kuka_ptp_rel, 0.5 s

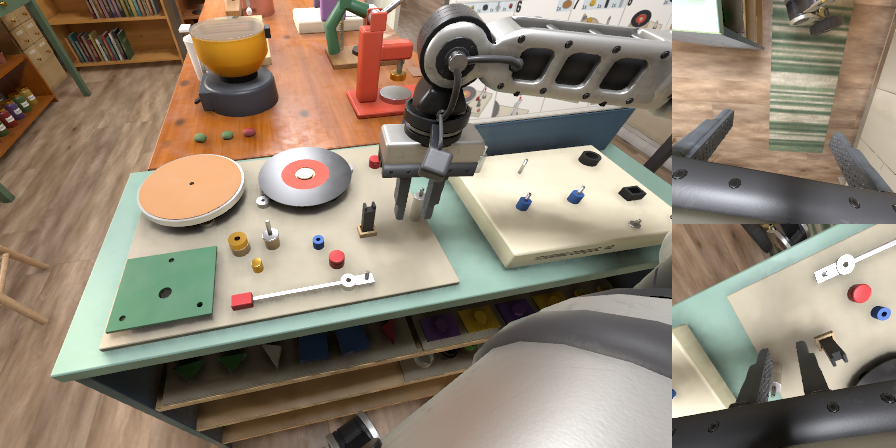R joints 85 80 -82 130 -86 94 -99, 311 -300 86, -4 2 -100, 51 86 -1, 29. L joints 136 85 -107 125 111 -111 103, 290 349 209, -1 0 -100, -87 50 0, 110. Torso joints 326. Base. Head -32 48. Camera 107 -42 398, 57 -35 -74, -53 -85 0

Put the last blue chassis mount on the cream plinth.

R: PTP_REL {A1 2.14, A2 -25.76, A3 -4.89, A4 -9.50, A5 -4.42, A6 -1.81, A7 14.47}
L: PTP_REL {A1 0.34, A2 -0.35, A3 0.29, A4 -0.36, A5 0.51, A6 -0.43, A7 0.13}
SET_torso({t1 -3.7})
